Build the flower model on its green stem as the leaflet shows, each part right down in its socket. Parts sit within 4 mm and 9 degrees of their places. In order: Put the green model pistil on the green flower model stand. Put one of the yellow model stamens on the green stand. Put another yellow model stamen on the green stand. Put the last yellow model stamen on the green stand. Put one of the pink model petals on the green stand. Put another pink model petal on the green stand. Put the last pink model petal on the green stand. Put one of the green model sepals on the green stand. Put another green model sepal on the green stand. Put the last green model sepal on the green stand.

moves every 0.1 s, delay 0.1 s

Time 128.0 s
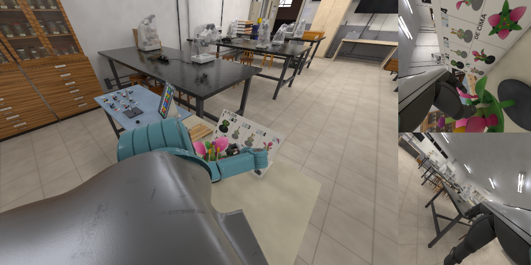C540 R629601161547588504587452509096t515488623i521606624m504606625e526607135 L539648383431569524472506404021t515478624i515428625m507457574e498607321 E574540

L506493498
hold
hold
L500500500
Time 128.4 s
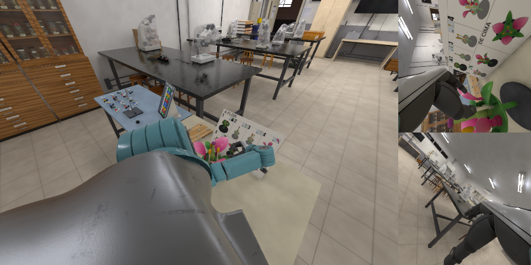C540 R629602161547588504588452509096t515488623i521606624m504606625e526607135 L542644382431569524472506404021t515478624i515428625m507457574e501608319 E574540

hold
L504499499t500506500i500494500
L510497498t500512500i500488500
L520494495t500517500i500484500
L531490491t500518500i500483500
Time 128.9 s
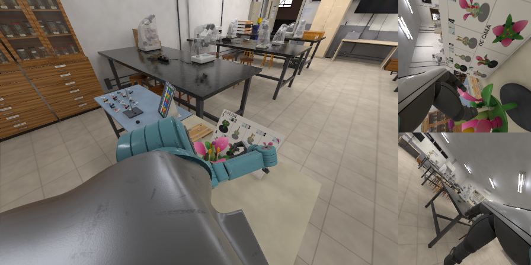C540 R629602161547588504588452509096t515488623i521606624m504606625e526607135 L547643381431569524473506404037t515489624i515417625m507456574e505607319 E574540

L540488489t500518500i501486501
L542487489t500517499i500486500
L536488490t500512498i500489498
L526491493i500493498
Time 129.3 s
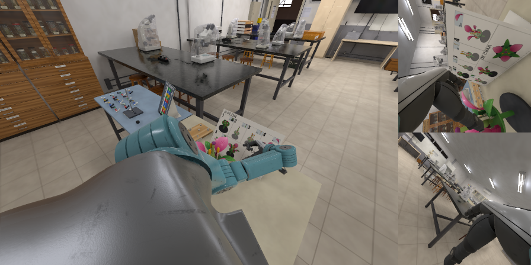C540 R629602161547588504588453509096t515488623i521606624m504606625e526607135 L561638377431568524473506404066t515509624i515399625m507456574e517603317 E574540

L515496496
hold
L501500499
hold
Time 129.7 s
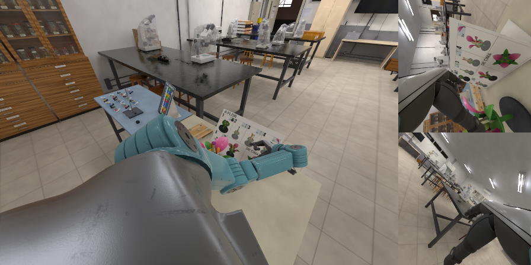C540 R629602161547588504588452509096t515488623i521606624m504606625e526607135 L567637375431569524472506404072t515512623i515395624m507456574e524599316 E574540

hold
hold
hold
hold
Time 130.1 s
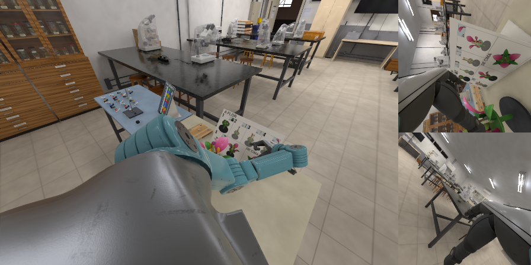C540 R629602161547588504588452509096t515488623i521606624m504606625e526607135 L567637375431569524472506404072t515513623i515394624m507456574e524599316 E574540

hold
hold
hold
hold
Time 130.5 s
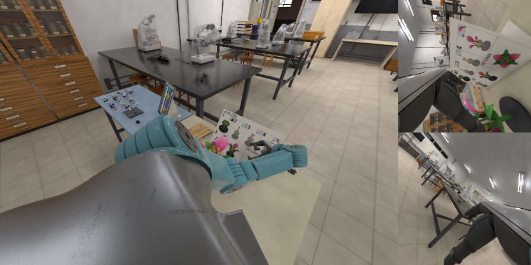C540 R629602161547588504588452509096t515488623i521606624m504606625e526607135 L567637375431569524472506404072t515513623i515394624m507456574e524599316 E574540

hold
hold
hold
hold
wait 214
done
